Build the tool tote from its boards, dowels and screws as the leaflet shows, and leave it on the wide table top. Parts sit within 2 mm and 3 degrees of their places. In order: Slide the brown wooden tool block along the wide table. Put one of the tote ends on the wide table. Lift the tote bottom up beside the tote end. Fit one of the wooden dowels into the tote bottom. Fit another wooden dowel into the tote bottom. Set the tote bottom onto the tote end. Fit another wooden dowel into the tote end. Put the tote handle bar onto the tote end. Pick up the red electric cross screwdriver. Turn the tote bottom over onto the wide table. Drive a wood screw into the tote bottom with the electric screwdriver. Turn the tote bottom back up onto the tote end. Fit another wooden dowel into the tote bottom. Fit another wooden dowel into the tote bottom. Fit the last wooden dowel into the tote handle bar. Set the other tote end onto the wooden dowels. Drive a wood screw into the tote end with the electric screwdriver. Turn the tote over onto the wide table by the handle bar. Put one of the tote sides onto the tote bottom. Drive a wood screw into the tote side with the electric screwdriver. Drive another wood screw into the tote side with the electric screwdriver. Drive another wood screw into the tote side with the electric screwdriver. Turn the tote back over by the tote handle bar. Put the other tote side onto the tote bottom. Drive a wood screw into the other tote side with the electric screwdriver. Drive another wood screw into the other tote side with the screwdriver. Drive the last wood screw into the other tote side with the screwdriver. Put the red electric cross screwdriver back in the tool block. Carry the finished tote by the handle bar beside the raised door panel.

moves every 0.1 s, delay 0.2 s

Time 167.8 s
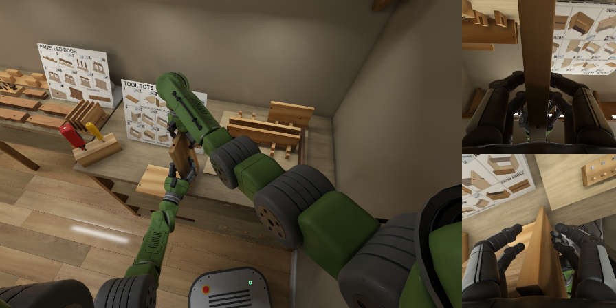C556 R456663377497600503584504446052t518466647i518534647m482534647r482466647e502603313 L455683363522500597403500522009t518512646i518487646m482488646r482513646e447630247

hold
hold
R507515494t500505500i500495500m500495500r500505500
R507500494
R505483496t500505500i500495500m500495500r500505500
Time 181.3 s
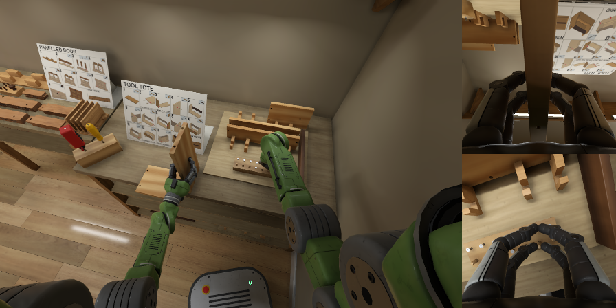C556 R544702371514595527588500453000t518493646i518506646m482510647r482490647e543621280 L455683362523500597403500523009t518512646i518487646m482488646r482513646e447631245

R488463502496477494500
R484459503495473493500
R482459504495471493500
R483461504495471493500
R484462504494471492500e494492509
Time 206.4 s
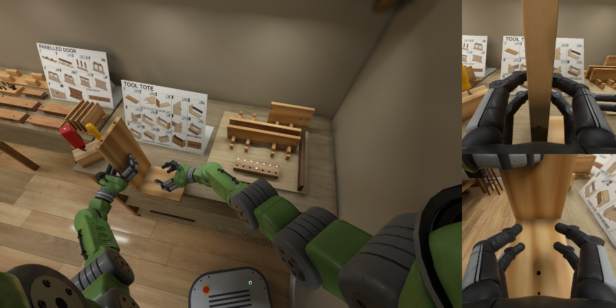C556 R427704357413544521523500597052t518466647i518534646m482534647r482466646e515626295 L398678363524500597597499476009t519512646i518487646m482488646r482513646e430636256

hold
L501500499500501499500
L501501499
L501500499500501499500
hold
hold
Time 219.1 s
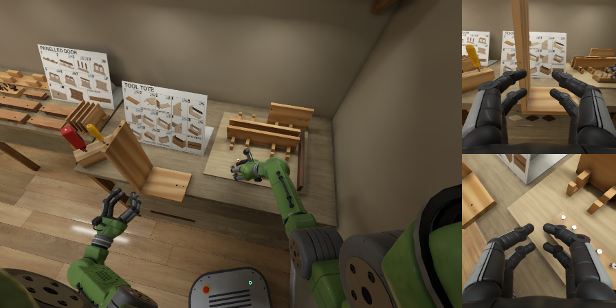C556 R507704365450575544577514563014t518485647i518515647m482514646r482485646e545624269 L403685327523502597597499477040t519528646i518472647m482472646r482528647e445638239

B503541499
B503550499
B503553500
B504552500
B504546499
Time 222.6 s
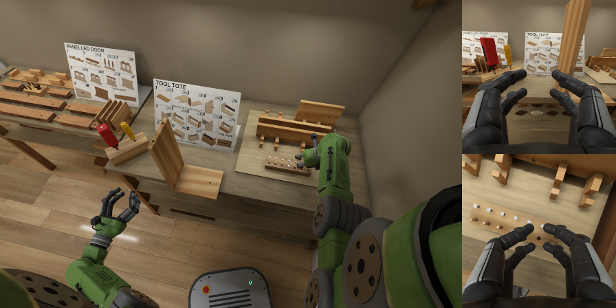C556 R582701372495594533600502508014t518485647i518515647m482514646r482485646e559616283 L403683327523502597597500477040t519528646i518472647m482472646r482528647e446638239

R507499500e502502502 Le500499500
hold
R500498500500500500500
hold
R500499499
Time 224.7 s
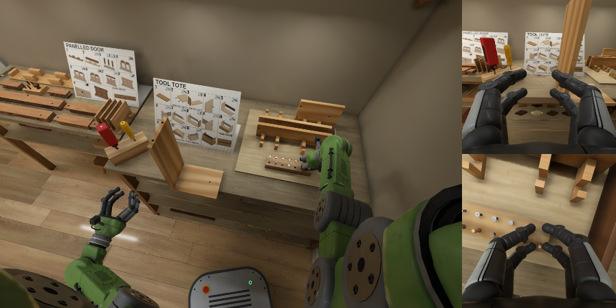C556 R587706372499595531600500503007t518489647i518512647m482512646r482487646e561619286 L403682327523502597597500477040t519528646i518472647m482472646r482528647e446637239

Ri500495500m500495500
Rt500502499i500497499m500497499r500503499
Rt500504497i500493496m500492496r500507496
Rt500502498i500496497m500495497r500505497
hold
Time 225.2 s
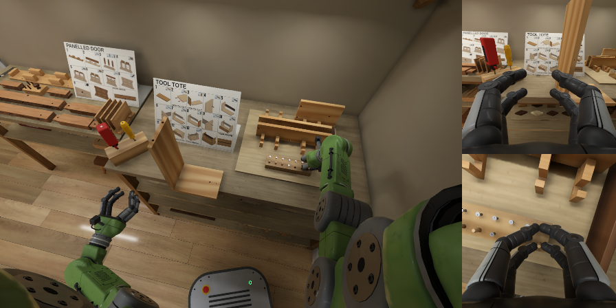C556 R588706372499595531600500503000t519494647i518507647m482510647r482490647e561619286 L403682327523502597597499477040t519528646i518472647m482472646r482528647e446637239

hold
hold
hold
hold
hold
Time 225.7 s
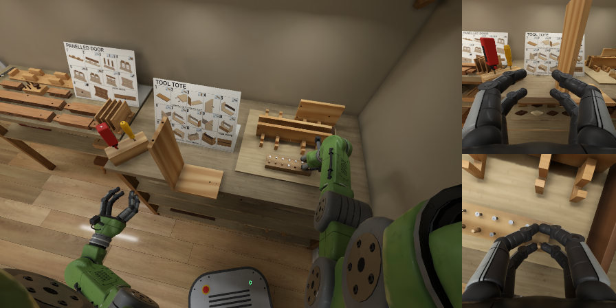C556 R587706372499595531600500503000t518494646i518507646m482510646r482490646e561619286 L403682327523502597597500477040t519528646i518472647m482472646r482528647e446637239

hold
hold
hold
hold
hold
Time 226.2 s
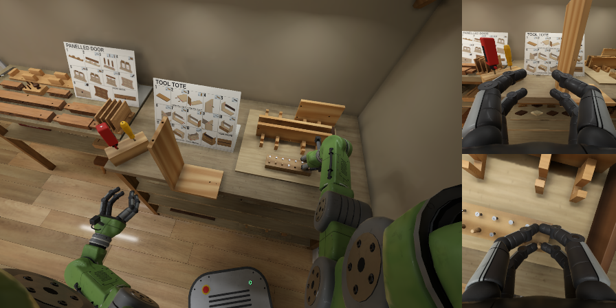C556 R587706372499595531600500503000t518494646i518507646m482510646r482490646e561619286 L403682327523502597597500477040t519528646i518472647m482472646r482528647e446637239

hold
hold
hold
hold
hold
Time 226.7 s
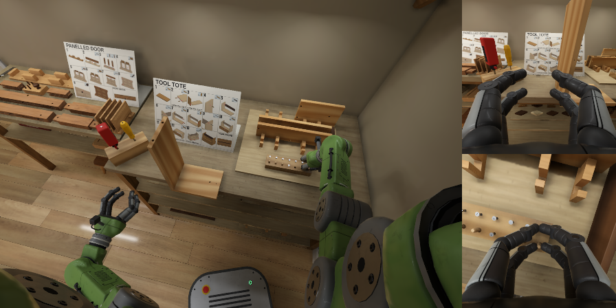C556 R587706372499595531600500503000t518494646i518507646m482510646r482490646e561619286 L403682327523502597597500477040t519528646i518472647m482472646r482528647e446637239

hold
hold
hold
hold
hold
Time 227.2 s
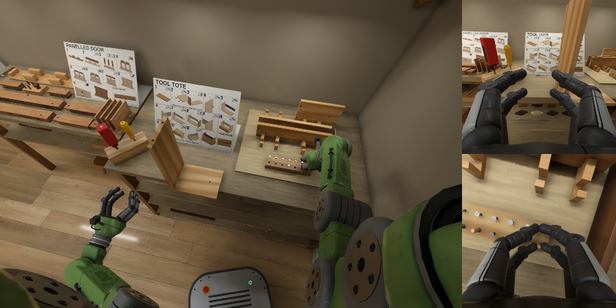C556 R587706372499595531600500503000t518494646i518507646m482510646r482490646e561619286 L403682327523502597597500477040t519528646i518472647m482472646r482528647e446637239

hold
hold
hold
hold
hold
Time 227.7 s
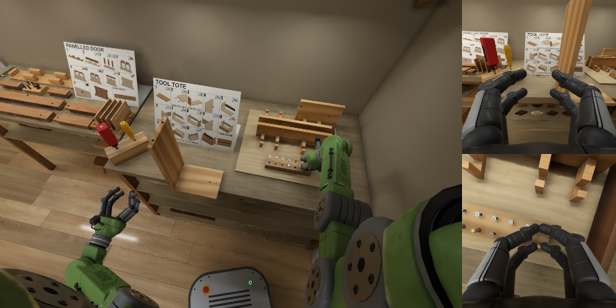C556 R587706372499595531600500503000t518494646i518507646m482510646r482490646e561619286 L403682327523502597597500477040t519528646i518472647m482472646r482528647e446637239

R499494499
R499489500
R500486501
R499485500
R494482497
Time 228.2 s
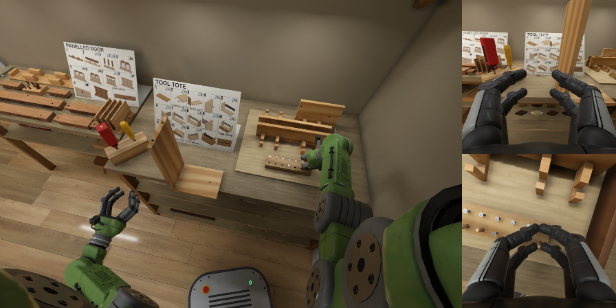C556 R587704372499595531600500503000t518494646i518507646m482510646r482490646e560618285 L403682327523502597597500477040t519528646i518472647m482472646r482528647e446637239

R486482495
R470489490499500500500
R455497486
R448501485498499500500
R449503486
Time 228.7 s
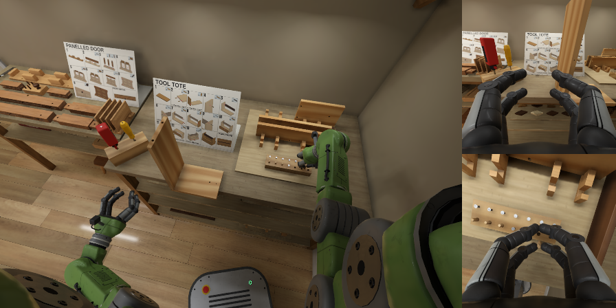C556 R578697369499595530600500503000t519494646i518507646m482510646r482490646e556616280 L403682327523502597597500477040t519528646i518472647m482472646r482528647e446637239

R450504489499499501500
R450504491499499501500
R449504492499498500500
R449504492499498500500
R450504492
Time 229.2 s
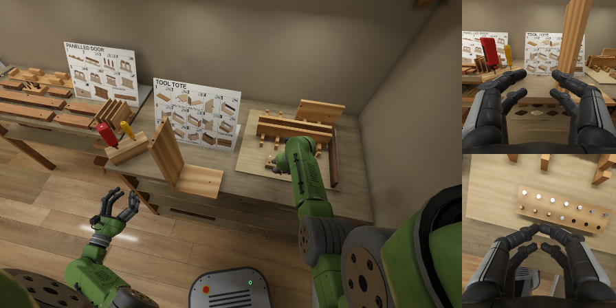C556 R551698363499596528600499505000t518494646i518507646m482510646r482490646e548616272 L403682327523502597597499477040t519528646i518472647m482472646r482528647e446637239

R450503494500499501500
R449503494500498501500
R449503495
R449503495501498501500
R449502496
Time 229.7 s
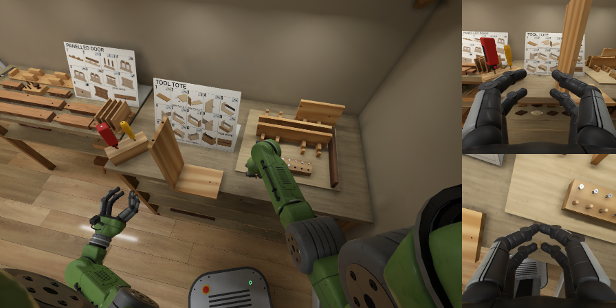C556 R524701360499596528600499508000t518494646i518507646m482510646r482490646e542616271 L403682327523502597597499477040t519528646i518472647m482472646r482528647e446637239

R449502496501498501500
R449501498
R450502500501498501500
R450502501
R451503502501499501500
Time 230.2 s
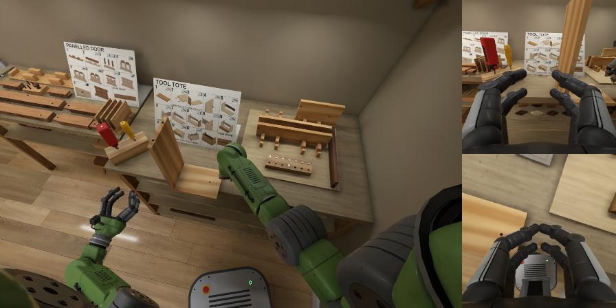C556 R496702359498596529599499510000t518494646i518507646m482510646r482490646e533617276 L403682327523502597597499477040t519528646i518472647m482472646r482528647e447637239

R456505502502499501500
R471510501
R487514499500499501500
R498510499
R501503499
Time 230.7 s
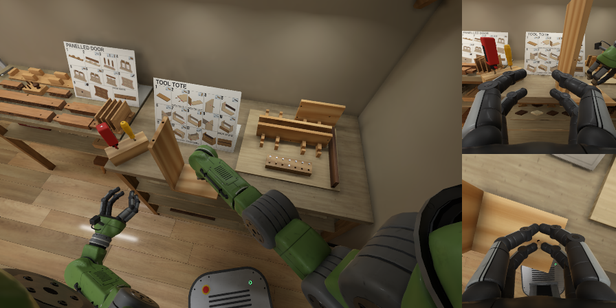C556 R475706360498595531599499512000t518494646i518507646m482510646r482490646e521616284 L403682327523502597597499477040t519528646i518472647m482472646r482528647e447637239

hold
hold
hold
hold
hold
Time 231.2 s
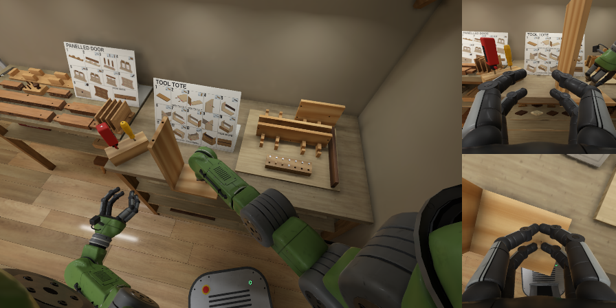C556 R475708361497595531599499512000t518494646i518507646m482510646r482490646e520617285 L403682327523502597597499477040t519528646i518472647m482472646r482528647e447637239

hold
R502499499
hold
hold
R501499500
hold
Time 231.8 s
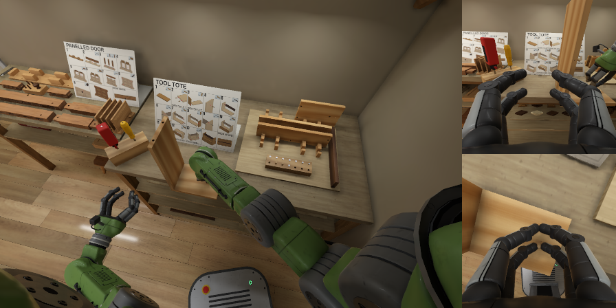C556 R475708361497595531599499512000t518494646i518507646m482510646r482490646e520617285 L403682327523502597597499477040t519528646i518472647m482472646r482528647e447637239

hold
R504499497499500505500
R506499496498500510500
R505499497499500508500
hold
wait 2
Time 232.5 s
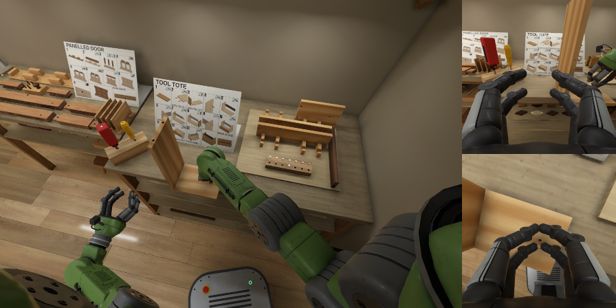C556 R476708360488595529599509512000t518494646i518507646m482510646r482490646e524618283 L403682327523502597597499477040t519528646i518472647m482472646r482528647e447637239

R500499499
hold
hold
hold
R501501500
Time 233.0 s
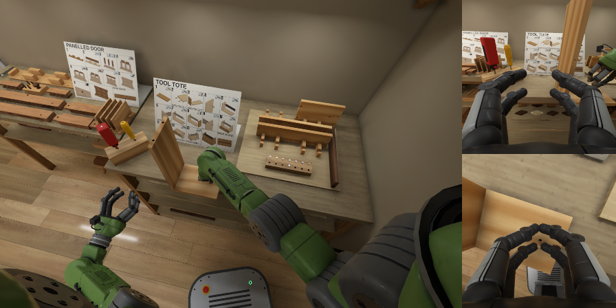C556 R476708360488595529599509512000t518494646i518507646m482510646r482490646e524618283 L403682327523502597597499477040t519528646i518472647m482472646r482528647e447637239

R501503501
R501504500
R501505499
R501505499
R501504499
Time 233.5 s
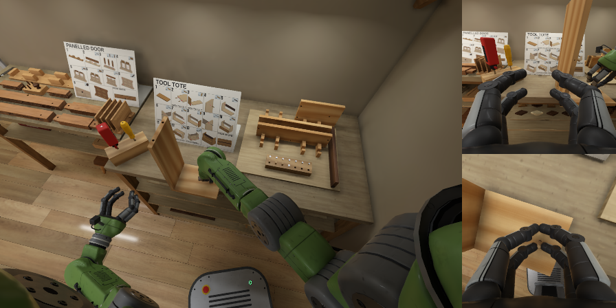C556 R476709360488595529599509512000t518494646i518507646m482510646r482490646e524618283 L403682327523502597597499477040t519528646i518472647m482472646r482528647e447637239

Rm500496499
hold
R501501499
hold
hold
Rt500498499i500501499m500500499r500501499
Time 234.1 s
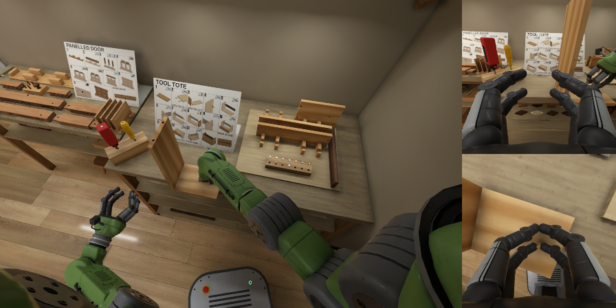C556 R476711360488595529599509512000t518494646i518507646m482509646r482489646e523619284 L403682327523502597597499477040t519528646i518472647m482472646r482528647e447637239

Rt500491500i500508500m500507500r500495500
R501501499t500486501i500513501m500511501r500490501
R501500500t500488501i500512501m500511501r500490501
Ri500508501m500507501
Rr500497500
Rt500499500
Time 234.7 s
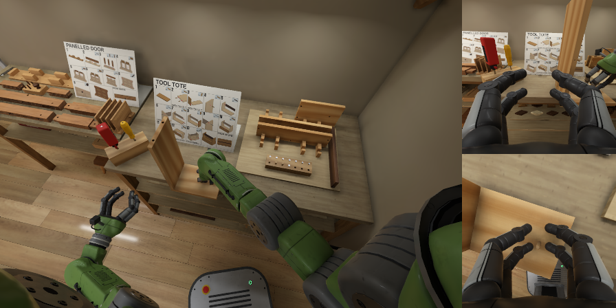C556 R476711360488595529599509512022t518481647i518519646m482519647r482480647e523619284 L403682327523502597597499477040t519528646i518472647m482472646r482528647e447637239

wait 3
R501500499
R501498499
R501490499
R501481499
R507476500
R516477502501501499500
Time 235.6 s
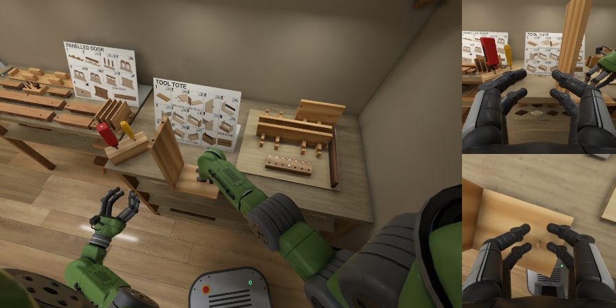C556 R476708360488595529599509512026t518479647i518521647m482521647r482479647e524618283 L403682327523502597597499477040t519528646i518472647m482472646r482528647e447637239

R532484505503502499500
R547493508505503499500
R556497509506504499500
R557497510506504499500
R557497510506504498500
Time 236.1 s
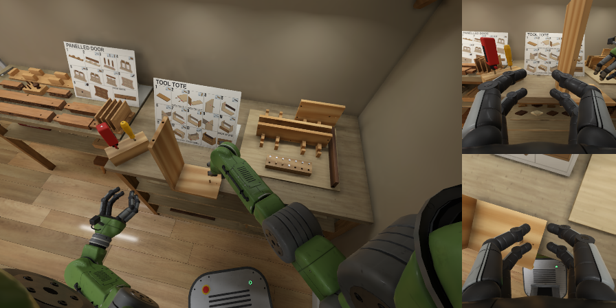C556 R491700363490593534599507510026t518479647i518521647m482521647r482479647e531617278 L403682327523502597597499477040t519528646i518472647m482472646r482528647e447637239

R556497509506504498500
R556497509506504498500
R555496509507504498500
R556497509506504498500
R555497509506504498500
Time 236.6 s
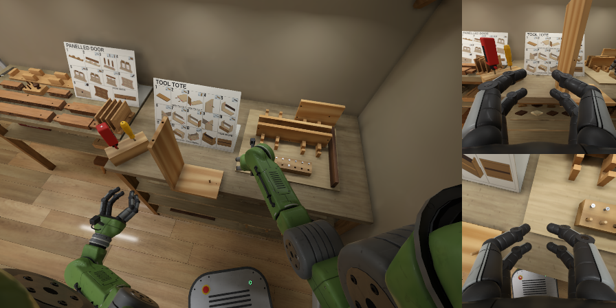C556 R521699368494589545600505503026t518479647i518521647m482521647r482479647e541619270 L403682327523502597597499477040t519528646i518472647m482472646r482528647e446637239

R556497509506504498500
R555497509506505498500
R555497509507505498500
R555497509507504498500
R556497509506504498500
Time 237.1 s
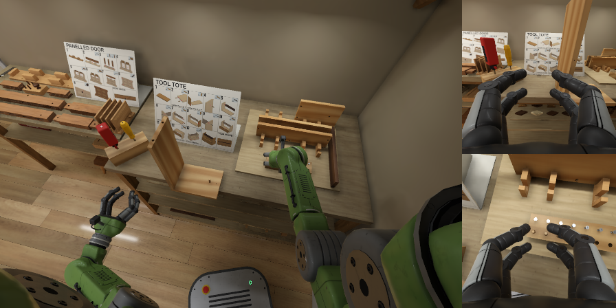C556 R551697374500584554600502496026t518479647i518521647m482521647r482479647e547620267 L403682327523502597597499477040t519528646i518472647m482472646r482528647e446637239

R556496509506504498500
R555496509506504499500
R555497509506504499500
R555496510506504498500
R554497509506504498500
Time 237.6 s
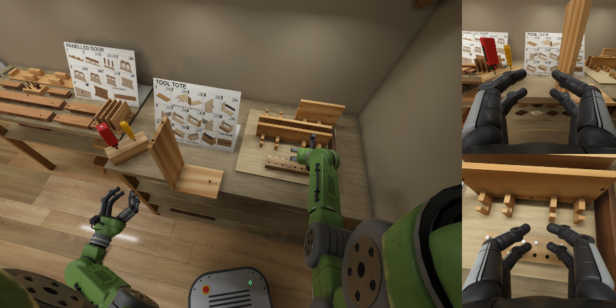C556 R580695379505578563599502490026t518479647i518521647m482521647r482479647e552623270 L403682327523502597597499477040t519528646i518472647m482472646r482528647e446637239

R551496508506504498500
R545497506505504498500
R539497506504504499500
R534497505504503499500
R529497504503502499500
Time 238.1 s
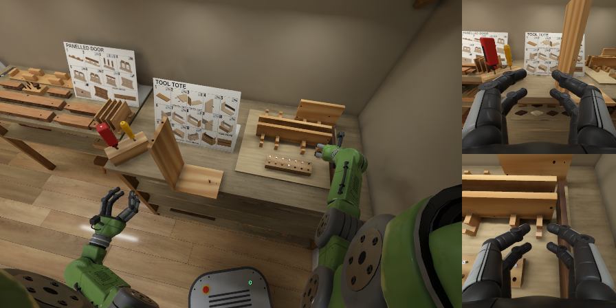C556 R607694384512571570599500483026t518479647i518521647m482521647r482479647e561624277 L403682327523502597597500477040t519528646i518472647m482472646r482528647e446637239

R523498503502502499500
R517498503502502499500
R512499501
R506498500
hold
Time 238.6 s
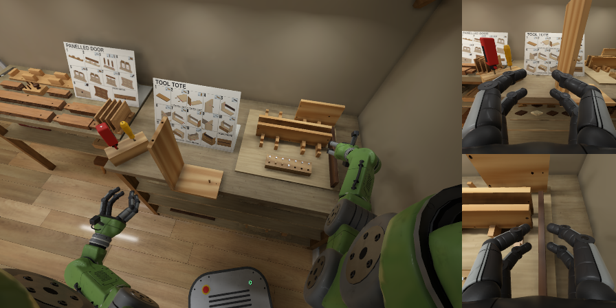C556 R620693386515567572598500480026t518479647i518521647m482521647r482479647e568624282 L403682327523502597597500477040t519528646i518472647m482472646r482528647e446637239

hold
hold
hold
R498499499
hold
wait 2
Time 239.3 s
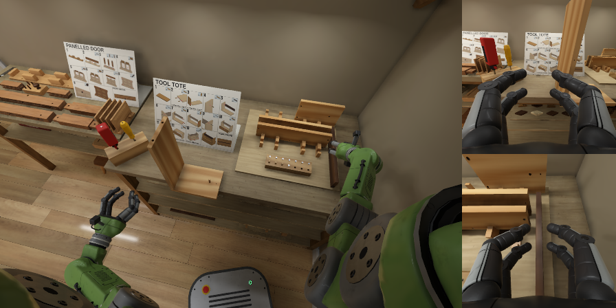C556 R621693387515567572598500480026t518479647i518521647m482521647r482479647e569624282 L403682327523502597597500477040t519528646i518472647m482472646r482528647e446637239

R500514500501500500500
R500529501501501500500
R500531500
R500525499
R499521498
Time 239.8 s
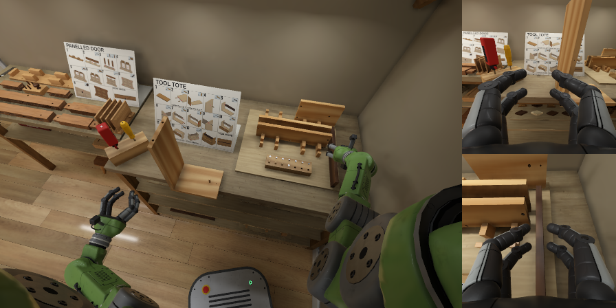C556 R621701387515567573598500479026t518479647i518521647m482521647r482479647e570626284 L403682327523502597597500477040t519528646i518472647m482472646r482528647e446637239

R499517499
R500510499
hold
hold
hold
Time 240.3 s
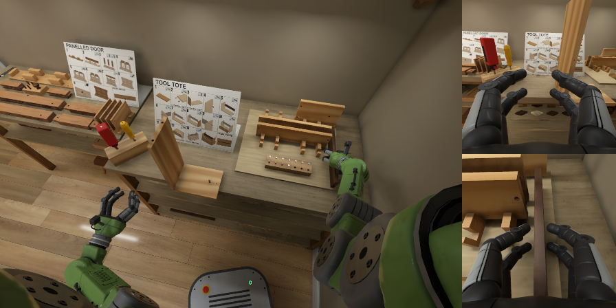C556 R621710387516567573598500479026t518479647i518521647m482521647r482479647e572628287 L403682327523502597597500477040t519528646i518472647m482472646r482528647e446637239

R499499499t500503500i500497500m500497500r500503500
Rt500505500i500495500m500495500r500505500
Rt500505500i500495500m500495500r500505500
Rt500505500i500495500m500494500r500505500
Rt500505500i500495500m500494500r500505500
Rt500505500i500495500m500494500r500505500
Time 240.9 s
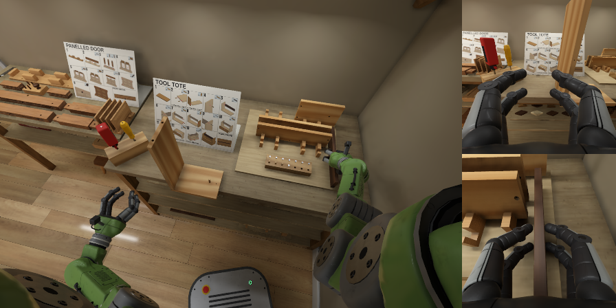C556 R621710387516567573598500479017t518484647i518517647m482517647r482483647e572628287 L403682327523502597597500477040t519528646i518472647m482472646r482528647e446637239

Rt500500499i500500499m500500499r500506500
Rt500514493i500480490m500479490r500520491
Rt500528484i500462476m500461475r500537476
Rt500536476i500451462m500450460r500547461
Rm500451461r500546462
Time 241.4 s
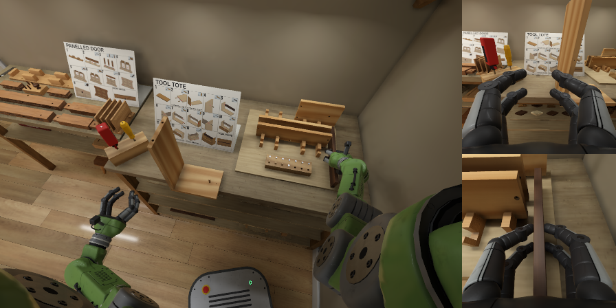C556 R621710387516567573598500479011t518487646i518514646m482514647r482488647e572628288 L403682327523502597597500477040t519528646i518472647m482472646r482528647e446637239

Rt500534477r500546463
hold
hold
hold
hold
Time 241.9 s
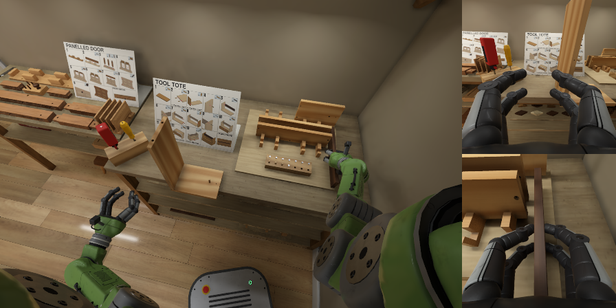C556 R621710387516567573598500479009t519489645i518513646m482513646r482488646e572628287 L403682327523502597597500477040t519528646i518472647m482472646r482528647e446637239

hold
hold
hold
hold
hold
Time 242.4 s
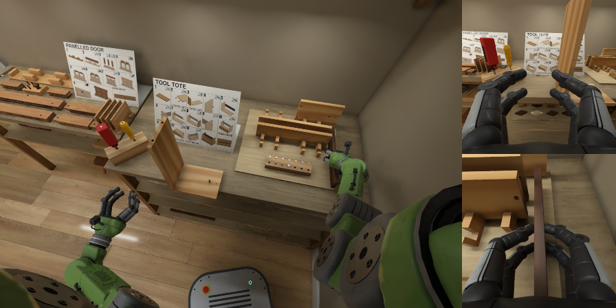C556 R621710387516567573598500479009t519489645i518513646m482513646r482488646e572628287 L403682327523502597597500477040t519528646i518472647m482472646r482528647e446637239

hold
hold
hold
hold
hold
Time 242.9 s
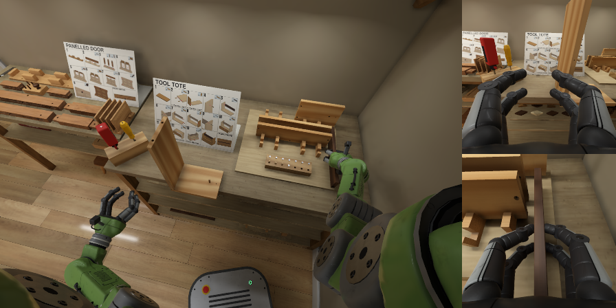C556 R621710387516567573598500479009t519489645i518513646m482513646r482488646e572628287 L403682327523502597597500477040t519528646i518472647m482472646r482528647e446637239

hold
hold
hold
hold
hold
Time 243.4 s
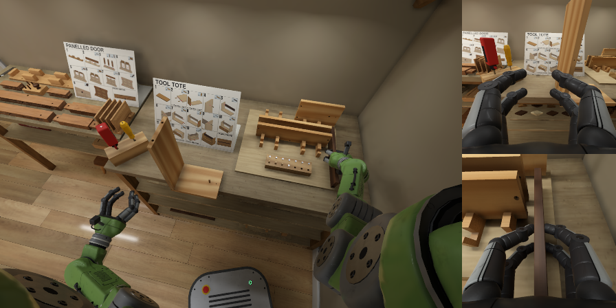C556 R621710387516567573598500479009t519489645i518513646m482513646r482488646e572628287 L403682327523502597597500477040t519528646i518472647m482472646r482528647e446637239

hold
hold
hold
hold
hold
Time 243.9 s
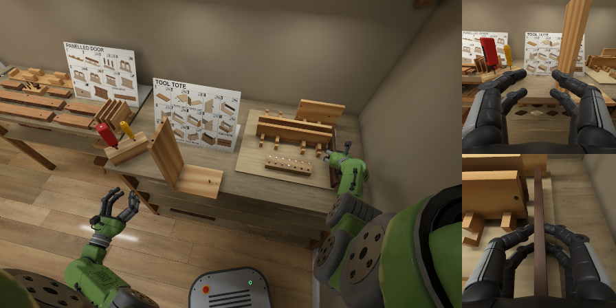C556 R621710387516567573598500479009t519489645i518513646m482513646r482488646e572628287 L403682327523502597597500477040t519528646i518472647m482472646r482528647e446637239

hold
hold
hold
hold
hold
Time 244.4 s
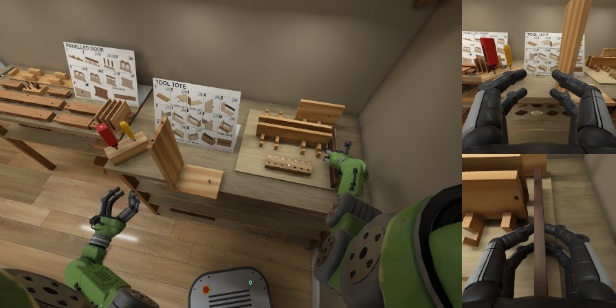C556 R621710387516567573598500479009t519489645i518513646m482513646r482488646e572628287 L403682327523502597597500477040t519528646i518472647m482472646r482528647e446637239

Rt500533478
hold
hold
hold
hold
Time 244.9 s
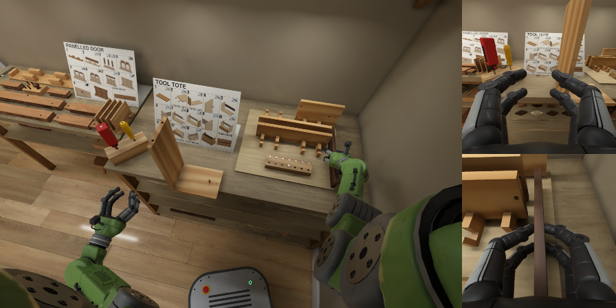C556 R621710387516567573598500479009t519489645i518513646m482513646r482488646e572628287 L403682327523502597597500477040t519528646i518472647m482472646r482528647e446637239

R499485499 L510516504497503500500
R499472499 L520533510495506499500
R498465499 L525540512494508499500
R495463501500498499500 L525538511493508500500
R488459506500492495500 L529533508491509500500
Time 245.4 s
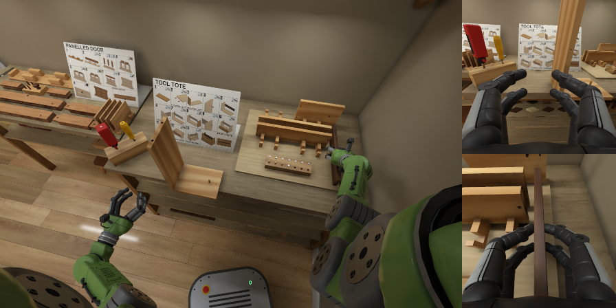C556 R620703387516567573598500479009t519489645i518513646m482513646r482488646e570627285 L409691330528506596596498472040t519528646i518472647m482472646r482528647e444638240

R481456511499485491500e491497494 L533526503489510500500e498500503
R477454514499482489500 L538516498486512500500e509495498
R474453516499481489500t500533479r500546462e496495501 L542508495484513501500e514492493
R474453515499481488500 L544503498488512503500
R474452515499481488500 L546502503494509504500
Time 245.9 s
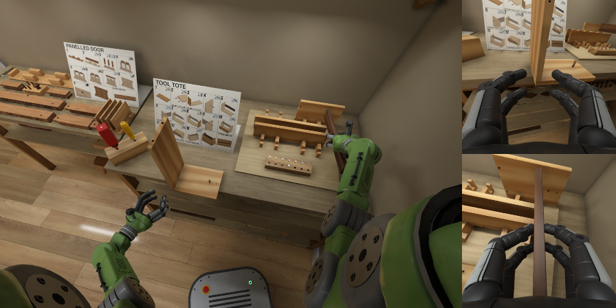C556 R612682392509566574599487499009t519488645i518513646m482513646r482488646e566624282 L427707332546524586589490455040t519528646i518472647m482472646r482528647e442640242

R474452515499480489500 L543500507498507505500
R474452516499480489500 L539499510500506506500
R474453515499481488500 L534498510502505506500
R473455514499481488500 L529498509502504504500
R469459511500479488500 L524498507501503503500
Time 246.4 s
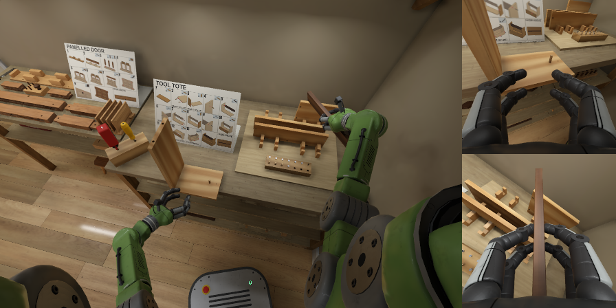C556 R598658401498567574588466533009t519488645i518513646m482513646r482488646e564620285 L451708335555536575582494443040t519528646i518472647m482472646r482528647e449638237

R466463509502477487500 L519498506501502503500
R463469506503476486500 L514499504501502502500
R462471504503476486500 L510499502501502501500
R462474503503476486500 L505499501
R462474503503475486500
